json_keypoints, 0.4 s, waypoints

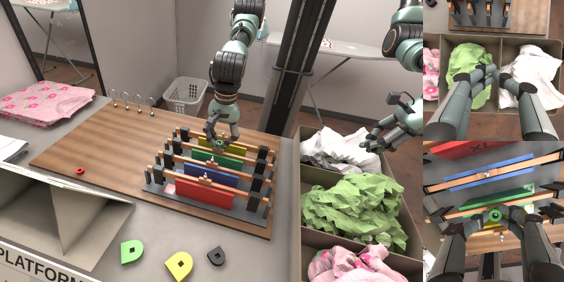R 614 -202 959, 0 0 -100, -17 -99 0, 12, tips 0 -15 146, 12 15 147, -12 14 146. L 587 181 1046, 1 -42 -91, -100 0 -1, 0, tips 0 6 144, 12 -3 146, -12 -3 146. Base. Camera 1125 -103 1397, -74 -18 -64, -29 95 6
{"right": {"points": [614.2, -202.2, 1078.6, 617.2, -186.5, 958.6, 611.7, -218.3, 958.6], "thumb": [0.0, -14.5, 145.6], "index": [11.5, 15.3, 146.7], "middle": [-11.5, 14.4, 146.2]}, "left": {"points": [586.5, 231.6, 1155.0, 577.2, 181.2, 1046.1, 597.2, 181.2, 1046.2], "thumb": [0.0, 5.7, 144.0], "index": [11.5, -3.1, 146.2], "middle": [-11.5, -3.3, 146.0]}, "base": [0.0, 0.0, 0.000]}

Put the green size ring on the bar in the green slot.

{"right": {"points": [614.1, -202.5, 1068.2, 616.2, -192.7, 948.2, 612.7, -212.6, 948.2], "thumb": [0.0, -5.2, 142.3], "index": [11.5, 7.7, 144.0], "middle": [-11.5, 7.4, 144.0]}, "left": {"points": [586.5, 231.4, 1155.2, 577.1, 181.1, 1046.1, 597.1, 181.2, 1046.2], "thumb": [0.0, 5.4, 143.5], "index": [11.5, -2.1, 145.8], "middle": [-11.5, -2.1, 145.5]}, "base": [-0.1, 0.1, 0.000]}
